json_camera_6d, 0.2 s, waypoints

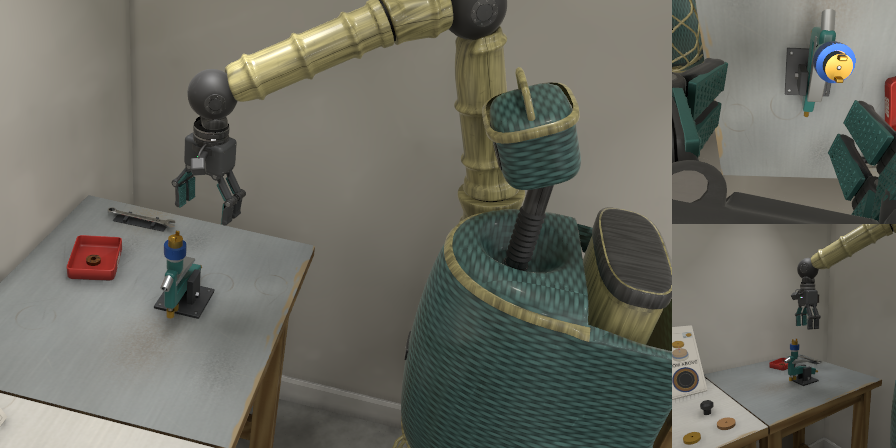R -244 -33 1404, -13 83 54, -89 -34 30, 90. Camera 1033, 13 -83 -54
{"arm": {"position": [-0.244, -0.033, 1.404], "rotation": [-0.431, 0.445, -0.785, -0.893, -0.337, 0.299], "gripper": 0.090}}

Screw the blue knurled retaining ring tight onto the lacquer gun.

{"arm": {"position": [-0.236, -0.035, 1.405], "rotation": [-0.416, 0.453, -0.789, -0.902, -0.318, 0.292], "gripper": 0.090}}
